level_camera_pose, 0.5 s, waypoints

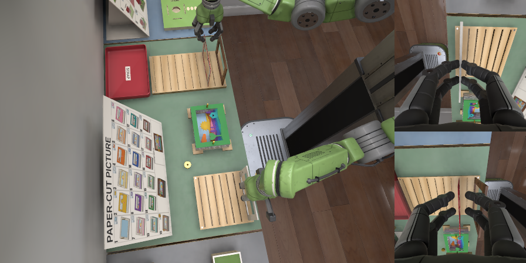R 74 778 683, 0 100 0, 99 0 14, 19, tips 19 -18 146, 18 17 147, -18 17 146, -18 -17 147. L 213 804 95, 0 100 0, -99 0 -13, 0, tips 18 6 146, 18 -6 146, -18 -6 146, -18 7 146. Base. Camera 941, 4 94 34, 100 -5 0
R519694421500600500599500514019t500500500i500500500m500500500r500500500 L553701274500600500401500487000t500500500i500500500m500500500r500500500 B500500500

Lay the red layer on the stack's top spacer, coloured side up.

L553696274500600500401500487000t500470480i500540468m500542467r500460469
